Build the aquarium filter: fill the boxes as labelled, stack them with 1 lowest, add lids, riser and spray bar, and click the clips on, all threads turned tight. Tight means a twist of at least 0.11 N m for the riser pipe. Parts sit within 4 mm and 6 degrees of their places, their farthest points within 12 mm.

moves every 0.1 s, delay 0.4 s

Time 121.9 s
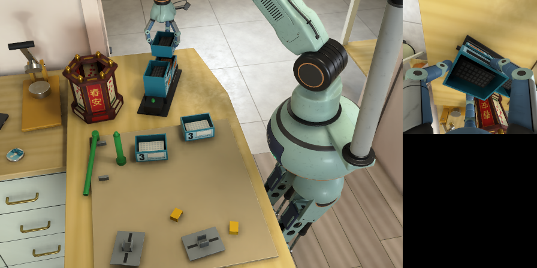C545 R468722597500600499484499401080t500455646i543525647m457525647e530622547

hold
hold
R500500500
Rt500506499m521495496
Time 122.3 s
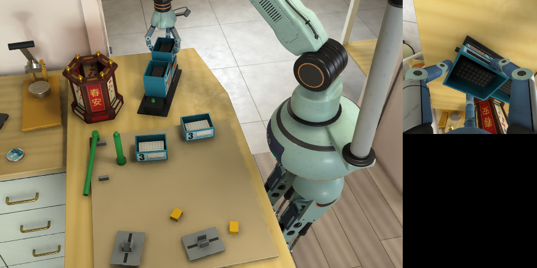C545 R468727597500600500483500401081t500455646i543526647m457525647e528624548

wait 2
R499502498499500501500
R497506496499499502500
R497510496
R498512497
R499511498
R500507499
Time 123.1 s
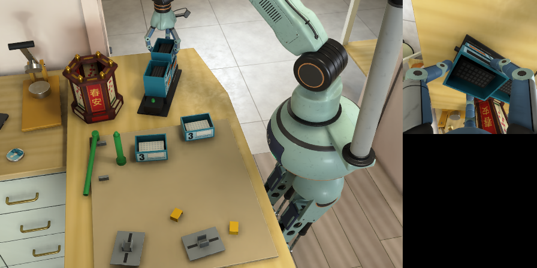C545 R468728596499600499484499401081t500455646i543526646m457526646e528624549

R500503500
Rt500505500
Rm522495497
hold
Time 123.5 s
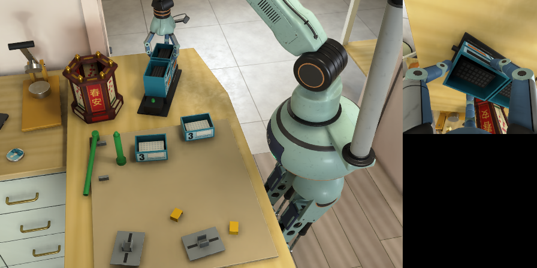C545 R467732595498600499484499401081t500455646i543526646m457526646e527626549

Rt500504499i485495498m516495498
R500501500t500501500i494499500m506499500
Rt500499500i501501500m499500500
Rt500497500i502502500m497501500
Rt500495500i504502500m496502500
Rt500491500i505503500m495503500
Rt500493500i503501500m497502500
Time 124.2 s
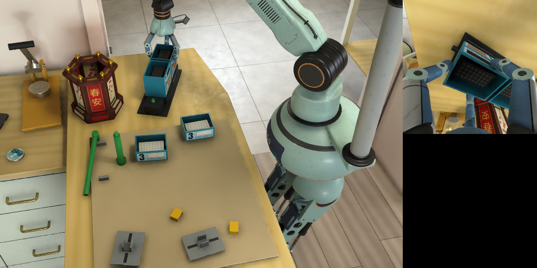C545 R467733595498600499484499401081t500455646i543526646m456526647e526626549

Ri500499500m501500500
Rm502499500
hold
hold
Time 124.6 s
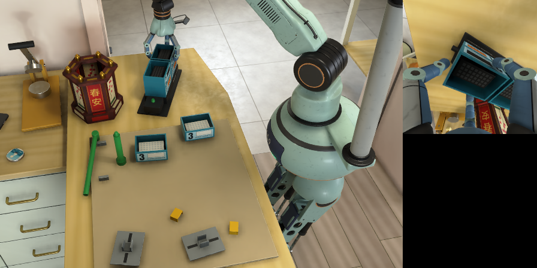C545 R467733595498600499484499401093t500448647i548529647m451528647e526626549

R500494500
R501486499
R504476492500503500500
R507469483500507500500t500498500i501500500m499500500
R513472469500513500500
